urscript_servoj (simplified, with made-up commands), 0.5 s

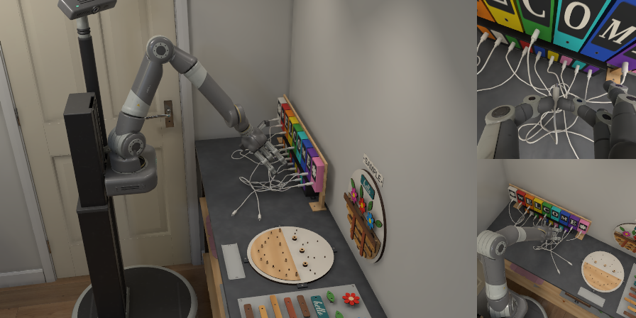R joints -36 23 -35 123 73 16 3, 651 54 985, 55 7 -83, 27 -96 10, 4, tips 0 -16 159, 30 94 176, 0 11 161, -30 95 176. Torso joints 764. Base. Camera 215 -1890 2144, 13 85 -50, 99 -16 -1
servoj([-0.6215, 0.4068, -0.6159, 2.1399, 1.2733, 0.2794, 0.0486])
rq_move(249)
set_thumb([0.000, -0.016, 0.159])
set_index([0.030, 0.094, 0.176])
set_middle([0.000, 0.011, 0.161])
set_ring([-0.030, 0.095, 0.176])
set_torso([0.764])
set_base([0.000, 0.000, 0.0000])

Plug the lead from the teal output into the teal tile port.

servoj([-0.8865, 0.7110, -0.9203, 1.8837, 0.9901, 0.4205, 0.7063])
rq_move(255)
set_thumb([0.000, 0.004, 0.145])
set_middle([0.000, -0.019, 0.139])
set_ring([-0.030, 0.094, 0.176])
set_base([0.000, 0.000, 0.0003])
